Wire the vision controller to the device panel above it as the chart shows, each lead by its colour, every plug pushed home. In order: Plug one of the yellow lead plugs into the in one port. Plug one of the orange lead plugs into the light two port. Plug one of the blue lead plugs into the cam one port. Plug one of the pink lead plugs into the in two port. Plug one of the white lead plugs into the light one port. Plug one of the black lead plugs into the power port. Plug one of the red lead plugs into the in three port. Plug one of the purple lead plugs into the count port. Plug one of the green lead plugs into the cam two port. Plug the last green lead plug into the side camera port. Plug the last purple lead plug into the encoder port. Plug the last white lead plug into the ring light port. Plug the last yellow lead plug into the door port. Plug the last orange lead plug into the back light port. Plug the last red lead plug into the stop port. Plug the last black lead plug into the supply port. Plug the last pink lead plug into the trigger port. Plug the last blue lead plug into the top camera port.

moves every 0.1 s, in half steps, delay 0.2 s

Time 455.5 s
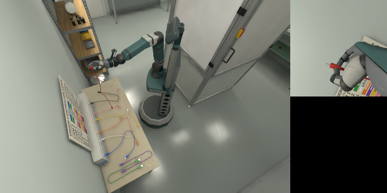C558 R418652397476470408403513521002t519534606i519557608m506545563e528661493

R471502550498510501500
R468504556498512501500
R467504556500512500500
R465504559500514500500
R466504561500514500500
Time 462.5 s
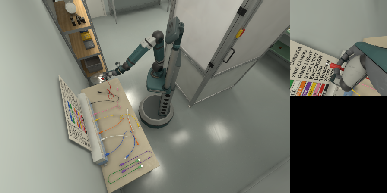C558 R413724432451506413423543547001t519534606i519556608m506545563e528661495

Rt501505498i501495498
Rt500504498i500496498
hold
R506506493502498495500
R518520476508494482500
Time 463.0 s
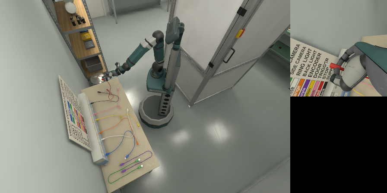C558 R413724432451506413423544547002t519534606i518557608m506545563e528661495

R527534459513490473500
R533538452514488471500t500505497i501495497
R532540451514488471500t500506497i501493497
R533540452516488470500t501507496i502493496
R529542454517488472500t501508496i502492496
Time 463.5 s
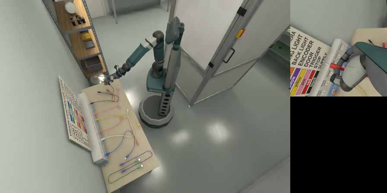C558 R420733422461525411430555546002t519534606i518557608m506545563e528661494

R520546460513490478500t501509495i502491495
R511552468509494484500i501490495
R500560478504498490500t500507496i500493496
R489566489500502496500t500504498i500496498
R477574501494504502500
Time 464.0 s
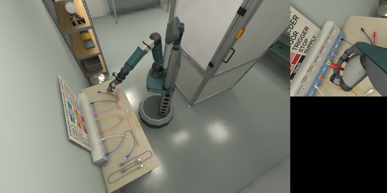C558 R425747413473540412438562548002t519534606i519556608m506545563e520662488

R465580510492508507500
R457582515490510508500t500505497i501495497
R453584517493512505500t500506497i501494497
R448582516496512500500t500507496i501493496
R446580515500512494500t500508496i501492496
